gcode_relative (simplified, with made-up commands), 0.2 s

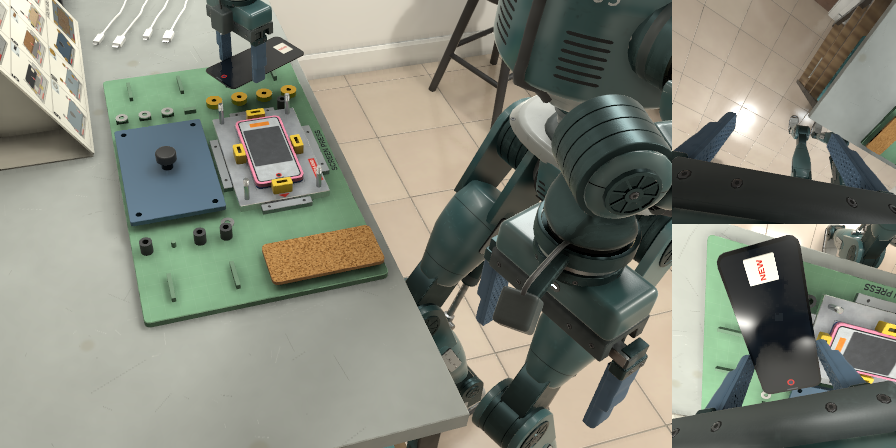R 306 -452 96, 0 0 -100, -15 99 0, 75. L 488 343 319, 0 0 -100, 0 -100 0, 110. Base. Camera 864 553 842, -44 -57 -70, -81 58 3

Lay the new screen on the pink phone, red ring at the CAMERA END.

T1 G91 G1 X10.9 Y38.5 Z-0.2 A0.2 B-0.1 C11.7 S64.9
